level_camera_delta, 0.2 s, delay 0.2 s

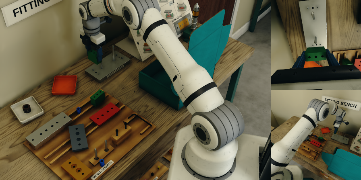R -177 945 1179, 0 100 0, 73 0 -69, 58. Base. Camera 1913, 0 70 71, 100 0 0

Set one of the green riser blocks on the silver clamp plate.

R500530498501500500490 B500500500
